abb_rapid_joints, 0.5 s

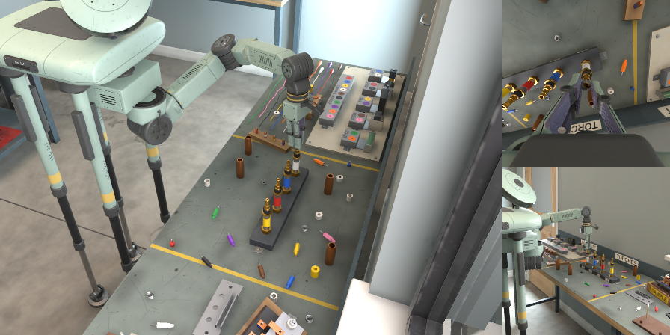R joints -69 113 73 98 66 98 -19, 696 110 1017, 8 -2 -100, 29 96 1, 17. Torso joints 601. Base. Camera 1010 -986 1854, -30 70 -64, 92 40 0
MoveAbsJ [-68.8,113.0,72.8,98.3,66.0,98.1,-19.0], vmax, fine, tool0;
g_MoveTo 17.1;
Set_torso [601.4];
Set_base [0.0,0.0,0.0];

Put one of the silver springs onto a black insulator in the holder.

MoveAbsJ [-69.2,110.7,73.2,100.3,68.2,96.4,-19.7], vmax, fine, tool0;
g_MoveTo 12.0;
Set_base [0.0,0.2,0.0];
